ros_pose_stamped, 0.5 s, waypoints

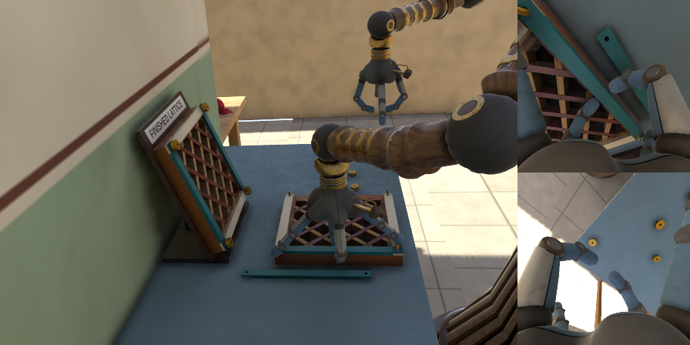R 388 -397 169, 0 0 -100, 100 -3 0, 32, tips 0 -26 162, 146 0 158, 0 26 163, -146 0 158. L 536 222 32, -3 0 -100, -14 99 0, 32, tips 0 26 163, 147 0 157, 0 -26 163, -146 0 157. Base. Camera 527 1216 713, 16 -89 -42, -99 -14 -9
right_pose: {position: {x: 0.3879, y: -0.3972, z: 0.1689}, orientation: {x: -0.717, y: -0.698, z: 0.001, w: 0.001}}
right_gripper: {position: 0.0324}
right_thumb: {thumb_x: 0.0000, thumb_y: -0.0261, thumb_z: 0.1624}
right_index: {index_x: 0.1457, index_y: 0.0003, index_z: 0.1579}
right_middle: {middle_x: -0.0002, middle_y: 0.0259, middle_z: 0.1626}
right_ring: {ring_x: -0.1457, ring_y: -0.0001, ring_z: 0.1579}
left_pose: {position: {x: 0.5355, y: 0.2216, z: 0.0318}, orientation: {x: 0.072, y: -0.997, z: 0.001, w: 0.014}}
left_gripper: {position: 0.0319}
left_thumb: {thumb_x: 0.0000, thumb_y: 0.0257, thumb_z: 0.1630}
left_index: {index_x: 0.1466, index_y: 0.0002, index_z: 0.1568}
left_middle: {middle_x: -0.0003, middle_y: -0.0257, middle_z: 0.1628}
left_ring: {ring_x: -0.1465, ring_y: -0.0001, ring_z: 0.1571}
base: {forward: 0.0000, left: 0.0000, turn_left: 0.000}

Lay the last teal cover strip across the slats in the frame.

right_pose: {position: {x: 0.3882, y: -0.3964, z: 0.1684}, orientation: {x: -0.714, y: -0.700, z: 0.000, w: 0.000}}
right_gripper: {position: 0.0319}
right_thumb: {thumb_x: 0.0000, thumb_y: -0.0262, thumb_z: 0.1625}
right_index: {index_x: 0.1452, index_y: 0.0003, index_z: 0.1582}
right_middle: {middle_x: 0.0008, middle_y: 0.0258, middle_z: 0.1626}
right_ring: {ring_x: -0.1448, ring_y: -0.0001, ring_z: 0.1582}
left_pose: {position: {x: 0.5374, y: 0.2220, z: 0.0451}, orientation: {x: 0.064, y: -0.998, z: -0.001, w: 0.013}}
left_index: {index_x: 0.1465, index_y: 0.0002, index_z: 0.1579}
left_middle: {middle_x: -0.0003, middle_y: -0.0261, middle_z: 0.1630}
left_ring: {ring_x: -0.1466, ring_y: -0.0001, ring_z: 0.1575}
base: {forward: 0.0002, left: -0.0001, turn_left: 0.000}
